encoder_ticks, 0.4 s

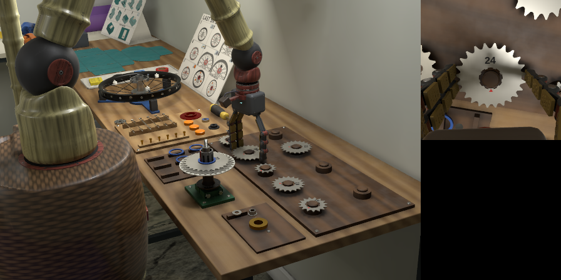R joints -21 29 34 89 0 28 2, 555 200 833, -1 0 -100, 32 -95 0, 100. Torso joints 267. Camera -1 -1190 1487, 28 88 -38, 94 -32 -6
1811,2376,2437,3059,2049,2368,2071,100,267

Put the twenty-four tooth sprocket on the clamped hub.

1811,2368,2434,3063,2048,2376,2072,94,267
